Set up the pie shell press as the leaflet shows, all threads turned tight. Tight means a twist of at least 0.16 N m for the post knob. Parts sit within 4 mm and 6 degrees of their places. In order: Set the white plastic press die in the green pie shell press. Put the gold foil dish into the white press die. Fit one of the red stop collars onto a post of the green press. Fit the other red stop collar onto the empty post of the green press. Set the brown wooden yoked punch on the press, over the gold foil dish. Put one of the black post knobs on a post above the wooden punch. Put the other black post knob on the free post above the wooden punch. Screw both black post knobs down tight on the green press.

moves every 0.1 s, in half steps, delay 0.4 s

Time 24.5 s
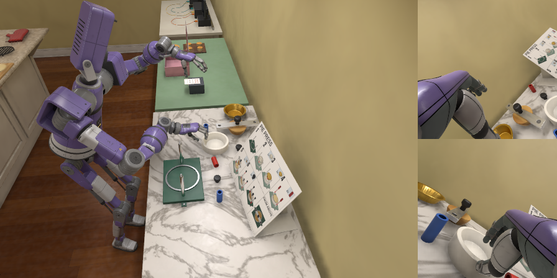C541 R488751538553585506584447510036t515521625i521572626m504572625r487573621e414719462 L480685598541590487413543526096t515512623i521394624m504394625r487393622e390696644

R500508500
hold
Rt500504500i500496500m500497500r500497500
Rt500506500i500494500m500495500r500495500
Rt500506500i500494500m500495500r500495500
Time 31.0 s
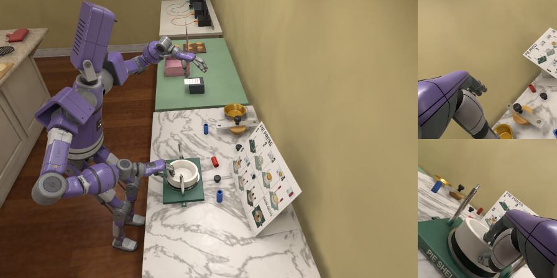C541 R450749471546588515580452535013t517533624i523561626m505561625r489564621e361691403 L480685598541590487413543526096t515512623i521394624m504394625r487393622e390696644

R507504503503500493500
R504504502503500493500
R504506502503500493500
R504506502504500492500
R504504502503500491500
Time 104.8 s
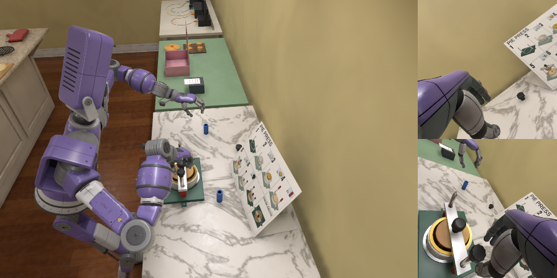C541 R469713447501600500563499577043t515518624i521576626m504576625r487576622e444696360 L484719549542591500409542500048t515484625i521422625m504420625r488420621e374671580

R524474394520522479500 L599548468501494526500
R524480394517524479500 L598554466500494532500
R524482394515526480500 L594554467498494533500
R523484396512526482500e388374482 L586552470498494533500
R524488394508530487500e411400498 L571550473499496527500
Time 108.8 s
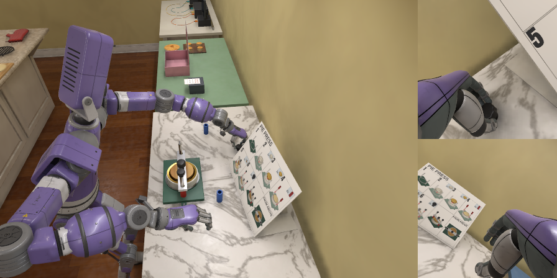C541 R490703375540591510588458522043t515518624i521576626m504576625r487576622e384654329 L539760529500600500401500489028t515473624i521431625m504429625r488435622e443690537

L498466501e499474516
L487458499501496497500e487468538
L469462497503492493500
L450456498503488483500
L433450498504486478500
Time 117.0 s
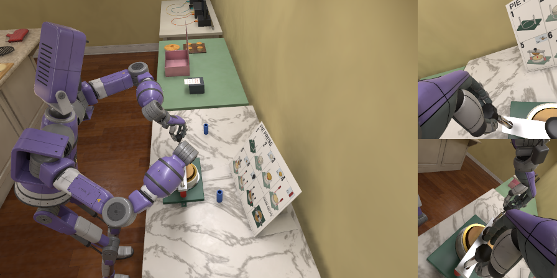C541 R468719450500600500473500596044t515518624i521576626m504577625r487577622e426694381 L463718502500600500425500433028t515474624i521432625m504431625r488437622e415663555

L500508500
L500508500
L500510500
hold
L500504500
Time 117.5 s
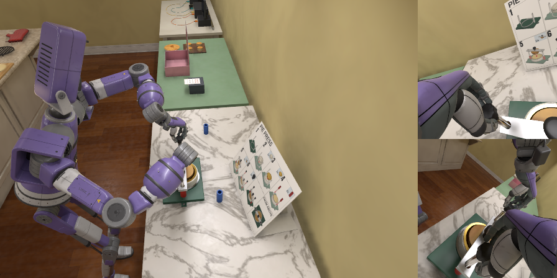C541 R468721450500600500473500596043t515518624i521575626m504576625r487576622e426695381 L463720501500600500425500433028t515474624i521432625m504431625r488437622e416665554

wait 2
Rt500505500i500493500m500495500r500495500
Rt500510500
Rt500504500i500493499m500495500r500495500
Rt500504500i500498499m500495500r500495500
Rt500498500m500495500r500495500
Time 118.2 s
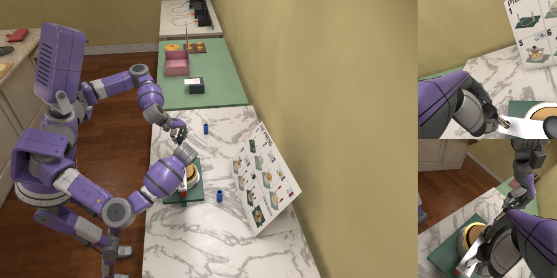C541 R468721450500600500473500596040t515519624i521574626m504575625r487575622e426695381 L463721501500600500425500433028t516474624i521432625m504431625r488437622e416666554

Rt500504499i500496499m500500499r500494500
Rt500510498i500493499m500500499 Lt501488497i499508498
hold
Rt500508498m500498499
hold
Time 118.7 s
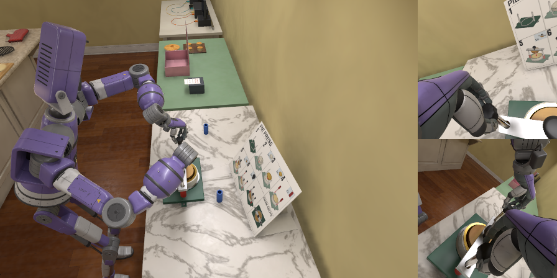C541 R468721450500600500473500596031t515523625i521569625m504569626r487567622e426695381 L463721501500600500425500433028t516474624i521432625m504431625r488437622e416666554

hold
R500500500500542500500m500498500 L498502501498542501500e476492536
R501500502500586500500 L497502502498586501500
R499500503500610500500t501509499i500493499 L494500502500610500500
R501500502500614500500t502510498i499492498m500497499 L496502501500614500500e430502578
R501500502502608499500t502511498 L496502501500610500500
R501500502502608499500t502512497i499491498 L496502501497610499500t498488497m500504499
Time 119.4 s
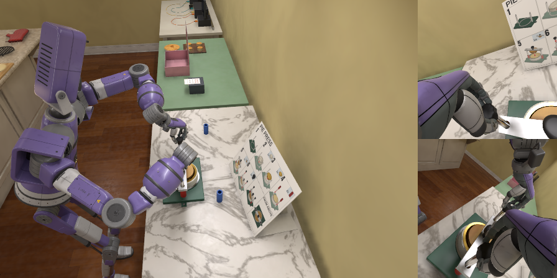C541 R468721450500600500482501598029t515525624i521569626m504569625r487564622e425695379 L463721501500600500420500441028t516475624i520432625m504431625r488437622e414665556

R501500502503600501500 L497502502497602499500e463496531
R504500502500594500500 L497502502497594499500
R503500501500588500500 L498502504500586500500
R503500501500588500500 L499502503500586500500
R503500501500586500500t501510498i499492498 L499500503500586500500t500490498i500508499e520540486
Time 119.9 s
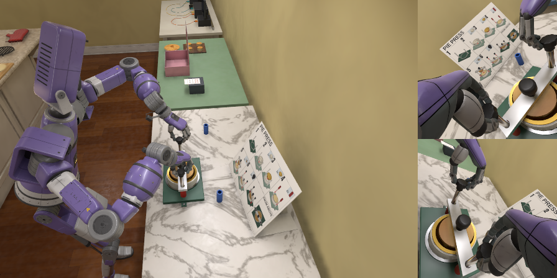C541 R468721450500600499569500572029t515525624i521568626m504569625r487564622e418697370 L462721501499600500405499531028t517474624i520431625m504431625r488437622e399665573

R503500501500586500500t500505499i500496499m500499500e539490563 L499502503500588500500t500495499i500503499m500502499
R502500503500588500500t500499500i500501500m500501500e546446553 L499502503498590501500t500501500i500499500m500499500
R503500501500566500500r500501500e544402525 L499500503498568501500r500499500
R502500499498496501500t501498500i500502500m500502500r500502500e512418472 L500502500500496500500t500502500i500499500m500498500r500498500
R498500497498432501500t501498500i500503500m500502500r500503500e477456428 L499500498502430499500t499502500i500498500m500498500r500497500
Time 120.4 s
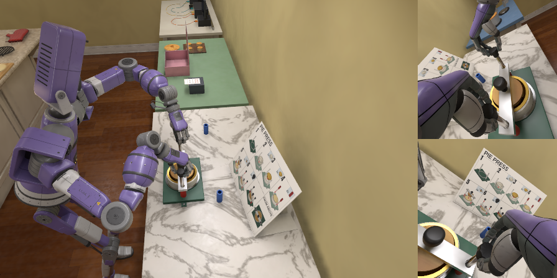C541 R468721451500600501600500494029t515525624i521568626m504569625r487564622e426700385 L462721502500600500461500592029t516474624i520431626m504430625r488437622e400671572

R495498496500404500500t500497500i500504500m500504500r500505500 L498498497502404499500t499504500i500496500m500496500r500495500e456482538
R496500498503404501500t499495500i500505500m500504500r500511500 L501498497499406498500t499505500i500495500m500495500r500489500
R500500500503408501500t499496500 L503500498497410499500i500497500m500497500r500490500
R498500501502408499500r500506500 L502500499498412501500t500503500m500499500e493502507
R497498499502404499500 L501498497500408500500e510524493
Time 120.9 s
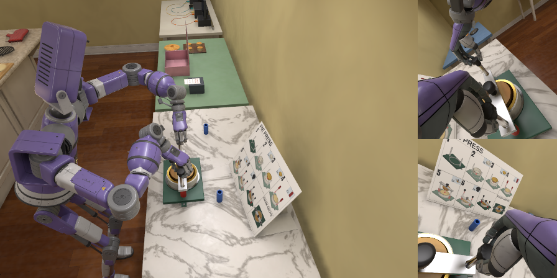C541 R469721451500600499599500489035t516522624i521571626m504572625r487566622e427684378 L462721502500600500465500594034t516477624i521428626m504427625r488435622e399670573

R499498498503400501500 L502500496500402500500t500501500
R501496497503396501500t500504500i500496500m500497500r500496500 L505498497499398498500t500496500i500504500m500503500r500503500
R501500497502394499500t500506500i500494500m500491500r500495500 L504502499500394500500t500495500i500506500m500509500r500505500
R502498499502392499500i500494500m500495500r500495500 L506500501500392500500m500507500r500505500
R502498499503392501500t500504500i500494500m500495500r500495500 L504498499501390502500t500496500i500506500m500505500r500505500e569500421
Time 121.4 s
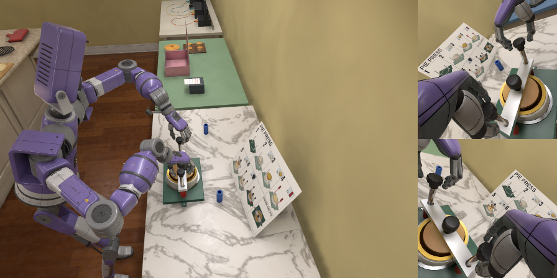C541 R468721450499600499576501565043t515518624i521576626m504576625r487576622e419683366 L462721502500600500408500540043t515482624i521424626m504424625r488424622e398672574

R500500500503402501500t500504500i500498500m501501500r500495500 L501500502501402502500t500497500i500501500m500499500r500505500e560486425
R500500500502474499500 L498500501503474501500t500501500i500501500m500501500r500505500e517472479
R498500501499556498500i500495499m500499500r500494500 L497500499503554501500t500497499i500503499m500503499r500505500
R497498502499600498500t500507498i499492498m500496499 L494498502500598500500t501491498i500507498m500504499
R498500504500606500500t501510497i499489497m500495498 L494502502500608500500t501488497i500508498m500504498
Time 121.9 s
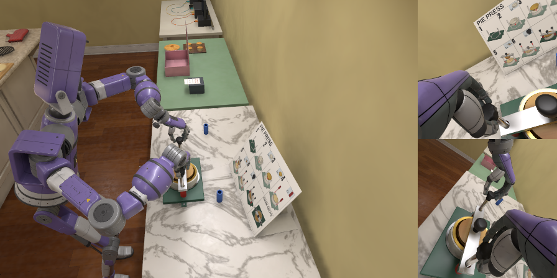C541 R468721450499600500494500600031t515524624i521570626m503569625r487569622e425684374 L463721501500600498413499451031t515477624i521431626m504430626r488431622e413672558

R501500502502606499500t503511497 L497502499500608500500t500490498i500509498
R501500502502604499500m500496499e495510496 L497500499500608500500t499491498i500510498m501505499r500501500
R501498502502602499500m500497500 L496500501499604498500
R501498502502600499500 L497500502497600499500
R501500502500596500500 L497500502498596501500
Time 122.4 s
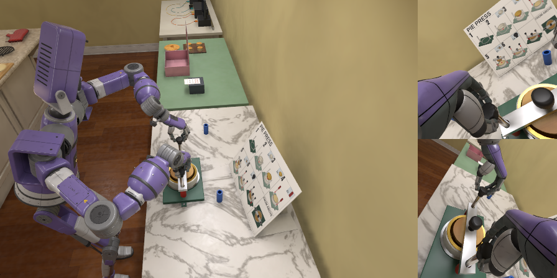C541 R468721450499600499546501589029t514525624i521568625m504569625r487563622e419683366 L462721502500600500400500502029t517474624i521431625m504431625r488436622e401671571

R501500502500594500500e541498556 L498502501500594500500
R502498503500594500500t501509498i499494498m500498499 L498502501500594500500t501493499i499507499m500504499
R502500503500602500500t500503500i500498500m500499500e548486581 L498500504498602501500t500498500i500502500m500501500
R503500501500594500500t500499500i500501500m500501500r500501500e543474577 L498500501498594501500t500501500i500499500m500499500r500499500
R500498500497524499500t501499500i500502500m500502500r500502500 L498502501498526501500i500499500m500499500r500498500
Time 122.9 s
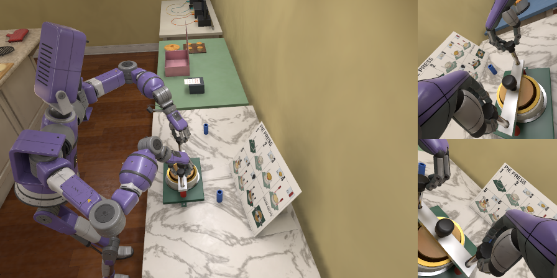C541 R468721450500600500596500529029t515525624i521568625m504569625r487563622e423686371 L462721502500600500431500573029t515474624i521431626m504431626r488437622e396671575

R500500500498444501500t502499500i500502500m500502500r500503500e480480453 L499502498500446500500t500502500i500498500m500498500r500497500
R496498498500406500500t501499500i500503500m500503500r500503500 L499498498502406499500t500502500i500497500m500497500r500497500
R496500498500402500500t500496500i500506500m500505500r500506500 L501498497501402497500t500505500i500495499m500495499r500494500
R497502499500406500500t500495500i500505500r500511500 L501500497499406498500r500490500
R500502500501406502500t500497500e460490445 L501500497497408499500m500498500r500491500e492508506
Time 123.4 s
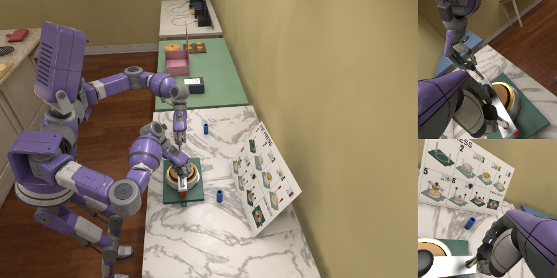C541 R469721451500600500595500469033t514522624i521570625m504570625r487564622e430681382 L462722502499600500486500599032t515476624i521429626m504429626r488436622e401675571

R499498498503406501500 L502498496498406501500t500502500e507524495
R499498498503400501500 L503500498500400500500
R499498498503398501500 L503498498500398500500
R503498498503400501500 L504498499500398500500
R503500498503400501500t500502500i500498500m500498500r500498500 L506500501500398500500t500499501i500501501m500502500r500502500
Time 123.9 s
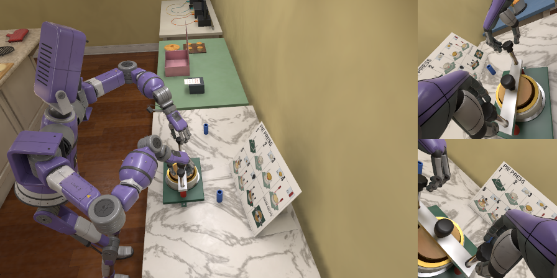C541 R468721451500600499591501543042t515518624i521575625m504575625r487575622e422680369 L462722502500600500422500563042t515481624i521424625m504424625r488426622e396672575

R502500499500396500500t500505500i500495500m500495500r500495500 L504500499502396499500t500495501i500506501m500506500r500505500e565502426
R501500497500394500500r500495500 L503500501503394501500t500495500i500510500r500505500e565486419
R500498500502424499500t500504500i500495500m500495500r500494500 L502500499503426501500t500495500i500507500m500506500r500505500e546478439
R500500500503464501500t500504500i500495500m500495500r500494500 L500500500501464502500t500495500i500505500m500505500r500505500
R500498500500492500500i500495500 L497500502501492502500i500501500m500501500r500504500
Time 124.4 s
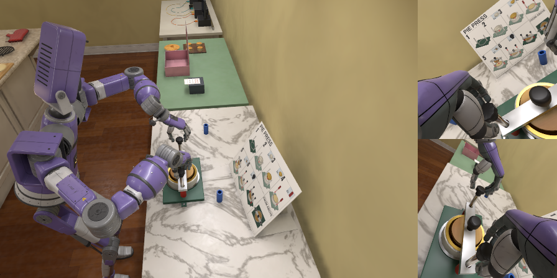C541 R468721450500600500516500599040t515519624i521575625m504574625r487575622e423681370 L463721502500600499405500470042t515481624i521424626m504425626r488425622e410676562

Rt500499500i500499500m500499500r500497500 Lt501496499i499504499m500501499r500507500
Rt501504499i499497499m501498499r500496500 Lt501492498i499507498m500503498r500505500
R499500498499504498500t501510498i499494498m501497498r500497500 L500500500501504502500t500488496i499510497m500505498
R500502500499536498500t501512497i499492498m500496498 L497500499501536502500t500488497
R498502501500578500500i500492498 L497500499500576500500t500487497i499510498m500505499r500502500
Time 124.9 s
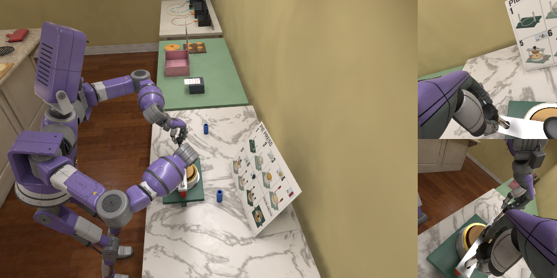C541 R468721450500600501472499596030t515523624i521569626m503569626r487567622e427681376 L463721502501600499426500433031t515476625i522431626m504431626r488433622e415673555

R498500501500602500500t501511498i500492498m500495499r500499500 L496500501500602500500e440492578
R498500501500602500500 L496500501500604500500r500501500
R501500502500600500500 L496500501500602500500
R499500503502600499500 L496500501498600501500e445496550
R501500502502600499500e505510511 L496502501498602501500
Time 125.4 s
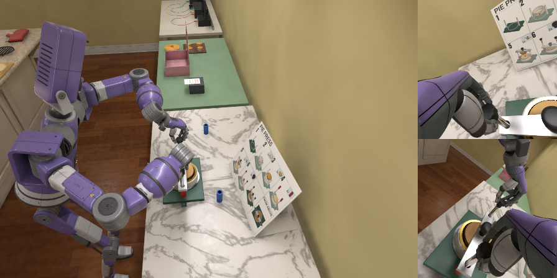C541 R468721450500600500507500600028t515525624i521569625m503569625r487563622e422680368 L463721501500600500408500462029t516475624i521432626m504432625r488438622e408673564

R501500502502596499500 L497502502498596501500e473488521
R501500502500594500500 L497502502498594501500
R501500502500594500500 L498500504500594500500
R504500502500594500500e546498563 L498500504499594498500t500490497
R504500502500598500500t501505499i500497499m500498499 L498502504498600501500t500495499i500505499m500503499
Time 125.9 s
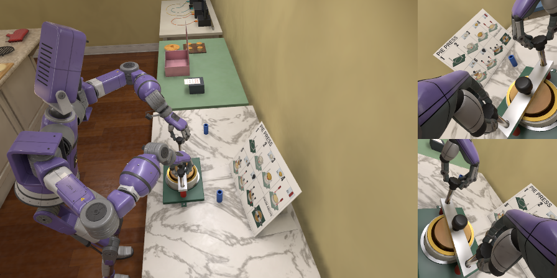C541 R468721450500600500581500559028t514525624i521568625m504568625r487563622e420680367 L462721501500600500412500548028t515474624i521431626m503431626r488439622e397671575

R503500501500602500500t500501500i500501500m500501500e546490585 L499500503498604501500t500500501i500499500m500499500
R501500502500556500500t500499500i500502500r500501500 L498500501498558501500t500501500r500499500
R500500500497476499500i500502500m500502500r500502500 L500502500500476500500t500502500i500499500m500498500r500498500
R497502499498416501500t501498500i500503500m500502500r500503500e464488427 L499500498503416501500t500502499i500498500m500498500r500497500
R496500498500400500500t500497500i500504500m500504500r500504500 L498498497500400500500t500503500i500497500m500497500r500496500
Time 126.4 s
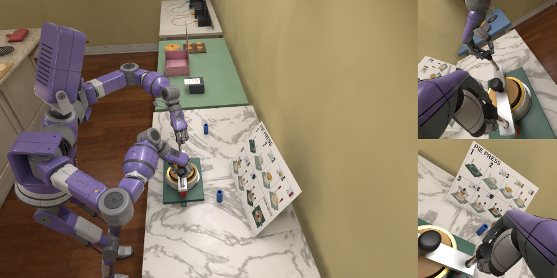C541 R468721450500600501598500479029t514524624i522568625m504568625r487563622e431681383 L462721502500600500476500597029t515475624i521431626m503431626r488439622e402675570

R497500499500404500500t500495500i500505500m500506500r500510500 L501498497499404498500t500505500i500493499m500495499r500490500
R499500498500406500500t500496500r500511500 L503500498497406499500i500495499m501496499r500489500e487496509
R499500498503404501500m500502500 L502498496498406501500i500498499m501498499r500491500e500524500
R499498498503402501500 L501500497500402500500i500501500m501500500
R499500498503400501500t501502500i499500500m500499500r500499500 L503500498500398500500t500498500i500500501r500501500
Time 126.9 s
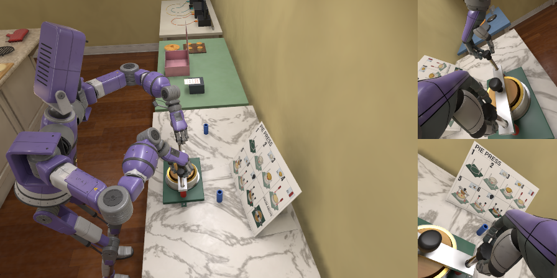C541 R468721450500600500599500514037t514521624i522573625m504572626r487567622e425678372 L462722502500600500444500583037t515478624i521427626m503427626r488435622e396672575

R502496499503400501500t501506500i499494500m500495500r500495500 L506498498499400498500t500494500i500505500m500505500r500505500
R503500498503398501500i500490500m500495500r500495500 L504500499500398500500t500495500i500511500m500510500r500505500
R502500499502398499500t500505500i500496500m500494500r500494500 L503500501501396502500t500496500i500507499m500506500r500505500
R501500497500394500500t500504500i500501500m500494500r500494500e539508553 L503500501501392502500t500496500m500504500r500505500e568502419
R499498498500428500500t500504500i500501500 L500502500503428501500i500499500m500499500e545482445
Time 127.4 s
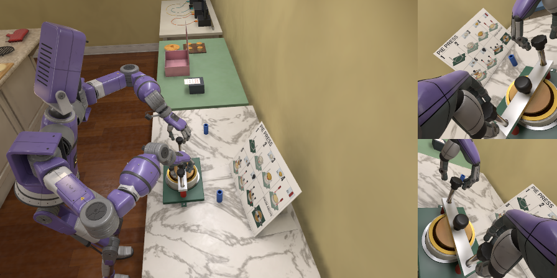C541 R468721450500600499563501578043t515518624i521576625m504576625r487576622e419678365 L462721502500600500403500522043t515481624i521424626m504424625r488424622e399675573

R498498501500510500500t500502499i500496499m501499499r500495500 L498502501503510501500t501498500i500503500m500501500r500505500
R497500502500576500500t500507498i500493499m501498498 L496500501501576502500t502493498i500506499m500503499
R497500502500600500500t500509498 L494500502500602500500t501492498i500507499m500504499
R499500503502602499500t501510498i499494499m500496499 L496500501500604500500t499491498i500507499
R501500502502600499500t503511498i499494499m500495499 L498500501500600500500t498491498i499509498m500505499
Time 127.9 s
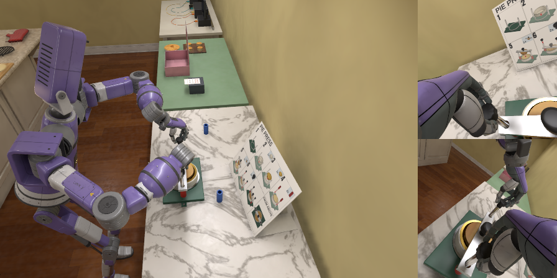C541 R468721450500600500485500599030t516525625i521571625m503569626r487567622e424680372 L463721501500600499418500443031t514476625i521430625m504430625r488433622e412674559

R501500502501600497500e499504498 L497500502500600500500
R502500503500598500500 L497500502499600498500
R502500503500598500500i500493498 L497500502497600499500m500505498
R502500503500596500500 L498500504498598501500
R502500503500596500500e542502561 L499500503498596501500
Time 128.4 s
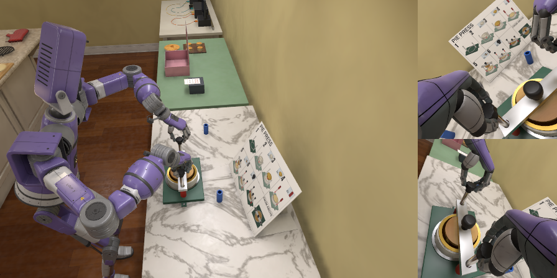C541 R468721450500600500564500577029t515526624i521569625m504569625r487564622e419678365 L462721501500600500403500524029t516474624i521431626m504430626r488436622e399675573

R504500502500598500500t501507498i499497499m500498499e546494570 L499500503500600500500t500495499i500505499m500503499
R503500501499604498500t500501500i499500500m500499500e549492585 L501500504499606498500t500499500i500501500m500501500
R503500501499578498500t501500500i500501500m500501500r500501500e537480567 L499500503497578499500t500501500i500499500m500499500r500499500
R501498502498498501500t501499500i500502500m500502500r500502500 L500500500498498501500t500501500i500498500m500498500r500498500
R498498501498430501500t501499500i500503500m500503500r500503500 L499500498501428502500t500502500i500498500m500498500r500497500
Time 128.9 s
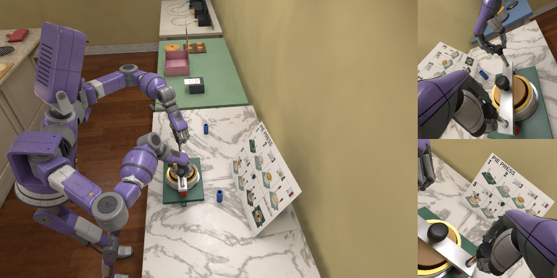C541 R468721450499600501600501502028t515525624i522569625m504569625r487564622e428679377 L462721502500600501454499589029t515474624i521431626m503430625r488436622e399676573

R495500496498400501500t501498500i500503500m500503500r500503500 L498500497500400500500t500503500i500498500m500497500r500497500
R496500498500400500500t500495500i500505500m500505500r500508500 L501498497499402498500t500506500i500495500m500495500r500492500e467474530
R499502498500402500500r500510500 L503498498499404498500i500496500m501496500r500490500
R499502498500406500500 L502500496500406500500m501499500e500496500
R499500498503404501500t500499500 L502498496500406500500
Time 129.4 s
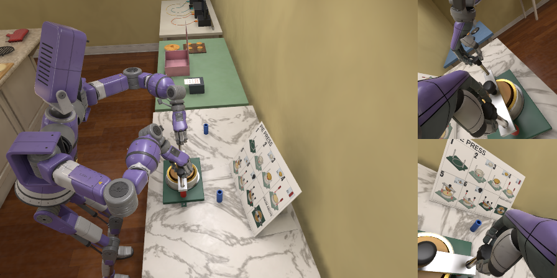C541 R469721451500600500600500492034t516522624i521571625m504571625r487566622e427676376 L462722502499600500463499593034t515476624i521428626m503427626r488434622e398676573

R499500498503404501500 L503500498500404500500
R501500497503402501500 L504500499499402498500
R502498499503402501500 L504500499499402498500e554502451
R502498499503404501500t500504500i500498501m500497500r500497500 L503500501500402500500t500497500i500504499m500503499r500503500
R501500497500398500500t500506500i500492500m500495500r500494500 L503502501501396502500t500495500i500506499m500506499r500509500
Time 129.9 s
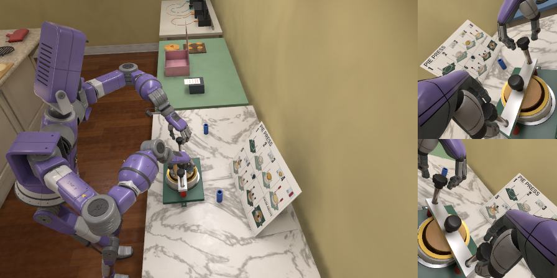C541 R468721450500600499572501569043t515518624i521576625m504576625r487576622e419676365 L462721502500600500406500535043t515481624i521424626m504424626r487423622e399674573

R502498499502400499500i500490500m500495500 L502500499501398502500t500495500i500506500m500505500r500505500e560486422
R501500502502432499500t499505500i500494500m500495500r500494500 L502502499501432502500t500496500i500504500m500504500r500505500
R500500500500472500500t499504500i500501500m500495500r500495500 Lt500497500i500499500m500504500r500504500
Rt500502500i500498500m500499500r500493500 L497502502501494502500t499500500m500505500
Rt500506498i500494498m500499499 Lt500497500i500503500m500501500r500504500
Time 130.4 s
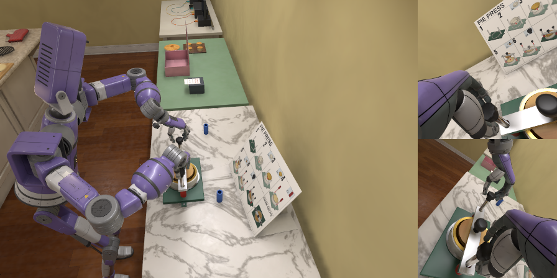C541 R468721450500600500503500600037t516521624i521573626m504573625r487574622e423679370 L463721502501600499409500459037t515479624i521427625m504427625r487427622e410675562

R500502500500500500500t501508498i500492498 Lt500492498i500507499m500501499r500502500
Lt500494499i500505499m500500499
Rt501508499i499493499m500497500r500499500 Lt500493498i500504499m500501499
R500500500500506500500 L500500500500508500500i500505499m500502499
R500500500499544498500m500497499 L500500500500544500500t500492498i500506499m500503499r500501500e478488535
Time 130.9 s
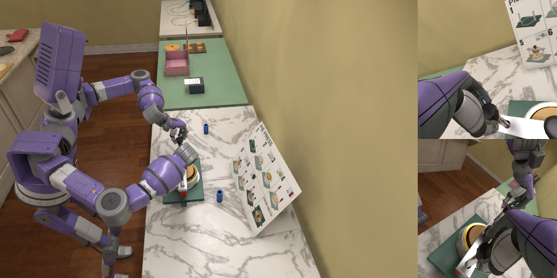C541 R468721450500600500473500596030t515524624i521569626m504569626r487564622e427679376 L463721502500600500426500433032t515477624i521429625m504431626r488434622e415673555

R500502500499582498500 L499500498500582500500t500493499
R500500500500600500500t501509498i500493498e460480445 L497500499500600500500
R501500502500602500500t502511497i500491498m501497499 L497500499500602500500t500491499i499506499
R501500502500596500500t502512497m501496499 L497500499498598501500t500490498i499507499m500504500
R501502502502598499500i499491498e492506491 L496502501498598501500t500489497i499508498m500504499
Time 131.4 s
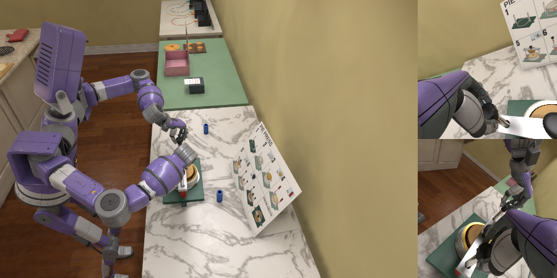C541 R468721450500600500484500599029t515525624i521568626m504568625r487563622e425679373 L463722502500600500418500442030t515475624i521431625m504431625r488435622e414673557

R501500502502596499500 L497502502497598499500e459492536
R501500502502594499500t503512497 L498502501499594498500i500509498
R501500502500594500500 L498500501500592500500
R503500501500592500500 L498500501500592500500e505504497
R503500501500592500500e543498563 L498500501498592501500t501491498i500508498
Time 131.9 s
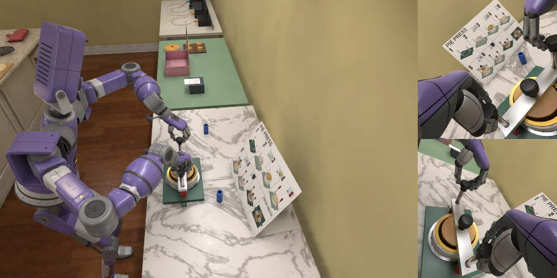C541 R468721450500600500570500571028t514525624i522568626m504568625r487563622e420677365 L462722502500600500406499533029t515474624i521430625m504430625r488436622e398671574

R501500502500596500500t501506499i500496499m500499499e547492575 L498500501500598500500t500495499i500504499m500502499
R503500501498602501500t499500500i500501500m500501500e547484586 L498502501500604500500t500499500i500499500m500499500
R501500502498556501500t500499500m500501500r500501500e527476550 L498500501500558500500t500501500i500499500r500499500e528522473
R501500502498476501500t501499500i500502500m500502500r500502500 L497500499500476500500t500501500i500498500m500498500r500498500
R497500499500418500500t501499500i500503500m500502500r500503500 L499500498500416500500t500502500i500497500m500498500r500497500
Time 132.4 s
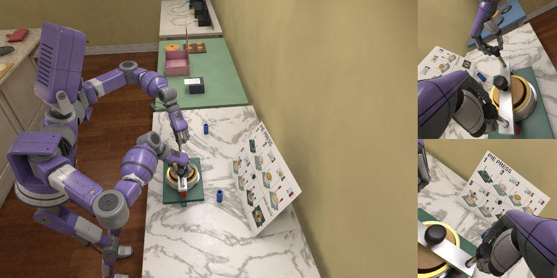C541 R468721450500600501600500497028t515525624i521568626m504568625r487563622e429678378 L462722502500600500459500591029t515474624i521431625m504430625r488436622e400673572

R495500496500404500500t501498500i500504500m500504500r500504500 L498498497499402498500t500503500i500497500m500497500r500496500
R498500497500404500500t500495500i500506500m500505500r500510500 L501500497499404498500t500505500i500496500m500496500r500491500e471472525
R500500500500406500500t500496500r500511500 L501500497500408500500m500497500r500491500e486486512
R500500500500406500500 L502498496498408501500t500503500i500499500e504518495
R499498498503406501500 L503498498500406500500
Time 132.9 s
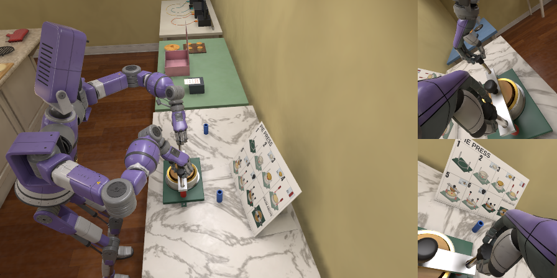C541 R469721451500600500599500489033t515522624i522570626m504571625r487564622e429675379 L462722502500600500467500594033t515476624i521428625m503428625r488434622e400674572

R501500497503404501500 L504500499500402500500
R501500497503404501500t500506500i499494500m500495500r500494500 L504500499500402500500t500495500i500505500m501505500r500505500
R502500499501406502500r500494500 L503502498500404500500m501510500
R502498499500404500500i500494500m500495500r500494500 L503500501500402500500i500505500m500505500r500505500
R502498499502396499500t500504500i500494500m500495500r500494500 L503500501500396500500t500497500i500505500r500505500e564504424
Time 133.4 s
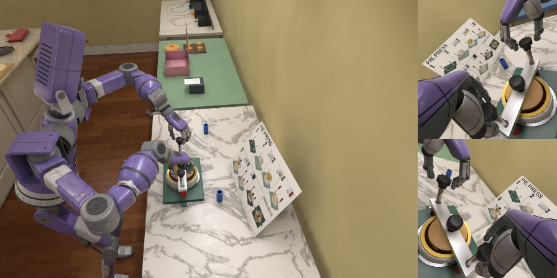C541 R468721450500600499569501573043t515518624i522576626m504575625r487577622e419674365 L462722502500600500405500531042t515481624i521424625m503424625r487424622e399674573

R500498500502416499500t500504500i500499500m500495500 L500500500503416501500t500497501i500505500m500499500r500505500e552484435
R500500500500492500500t500502500i500497499m500500499r500495500 L500500500503492501500t501499500i500501500m500502500r500505500
R498500501500566500500t500507498i500495498m500500499 L497500502501566502500t501494499i499503499m500503499
R497500502500598500500t500512497i500491498m500498499e463478450 L494502502501598502500t502489497i499505498m500505499
R499500503500600500500 L496502501500602500500t499489497i500506498
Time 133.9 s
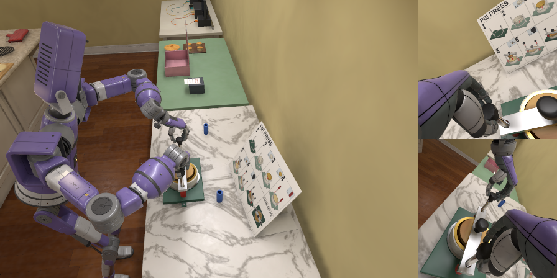C541 R468721450500600500490500599030t515524624i521570626m504569625r487568622e425678373 L463722501501600498415500447031t515476624i521431626m504430625r487431622e413675558

R501500502500596500500t503511497m500495499r500499500 L496502501500600500500t498489497i500509498m500506499r500502500
R499500503502596499500t503512497i499492498e494514495 L497500502500598500500
R499500503502594499500 L497500502500596500500
R502500503502594499500 L497500502498594501500t498490498
R502500503500594500500 L498500504497596499500
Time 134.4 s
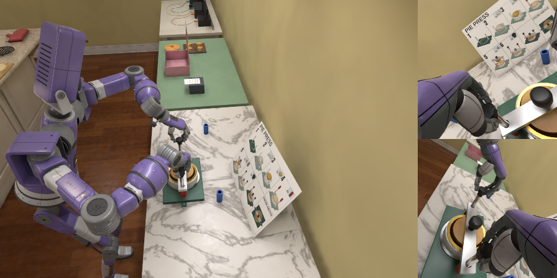C541 R468721450499600499538501592029t514526624i522569625m504570625r487564622e420675366 L463722501500600500400500494029t517474624i521431625m504430625r488435622e404674568

R502500503500594500500 L499502503497596499500
R504500502500598500500t502510498i500494499m500498499 L499502503500600500500t500492498i500507499m501505498
R504500502498602501500t501504500i500498500m500499500 L499502503500604500500t500497499i500502499m500502499
R503500501498598501500t500499500i500501500m500501500e546488585 L499502503498598501500t500501500i500499500m500499500e547512455
R501500502497532499500i500502500r500502500e517472525 L501500502498532501500i500498500m500499500r500498500
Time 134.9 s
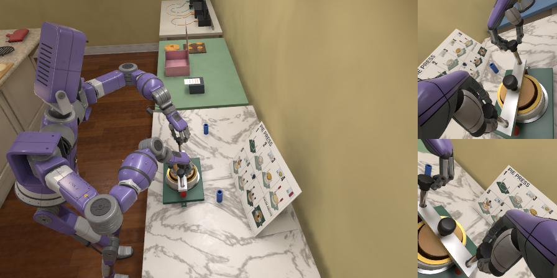C541 R468721450500600500596500527028t514525624i521568625m504568625r487563622e425678372 L462722502500600500435500576028t515474624i521431625m503430626r488437622e397675575

R498500501497452499500t501499500i500503500m500502500r500503500 L500500500500452500500t500501500i500498500m500498500r500497500
R496500498498410501500t501499500i500503500m500503500r500503500 L499500498502408499500t499502500i500497500m500497500r500497500
R496500498500402500500t500496500i500505500m500505500r500506500 L499498496499402498500t500505500i500495500m500495500r500494500
R499500498501404502500t501496500r500510500 L502498496499404498500t500506500i500495500m500495500r500489500
R499500498501406502500m500503500r500509500 L502500499500408500500i500498500m501498500
